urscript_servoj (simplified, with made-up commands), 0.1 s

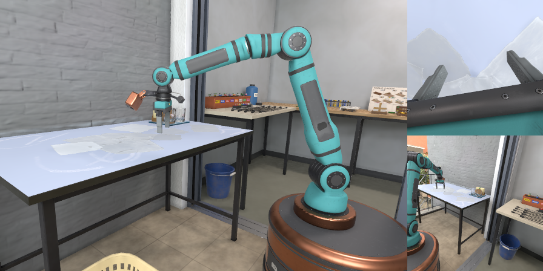R joints -28 17 93 -3 69 7, 730 348 818, 3 -4 -100, -39 92 -5, 104. Base. Camera 30 1199 1015, 49 -85 -20, -86 -51 4
servoj([-0.4951, 0.3018, 1.6249, -0.0562, 1.2075, 0.1181])
rq_move(13)
set_base([0.000, 0.000, 0.0000])

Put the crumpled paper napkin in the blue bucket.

servoj([-0.5495, 0.3842, 1.5147, -0.0297, 1.2373, 0.0668])
set_base([0.000, 0.000, -0.0002])
